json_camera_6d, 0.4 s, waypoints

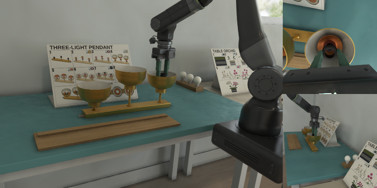R 97 -97 1211, -6 96 29, 74 -15 66, 41. Base. Camera 416, 6 -96 -29
{"arm": {"position": [0.097, -0.097, 1.211], "rotation": [-0.670, -0.250, 0.699, 0.740, -0.151, 0.656], "gripper": 0.041}, "base": [0.000, 0.000, 0.000]}

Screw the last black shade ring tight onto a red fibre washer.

{"arm": {"position": [0.096, -0.080, 1.216], "rotation": [-0.671, -0.249, 0.699, 0.739, -0.152, 0.656], "gripper": 0.036}, "base": [0.000, 0.000, 0.000]}
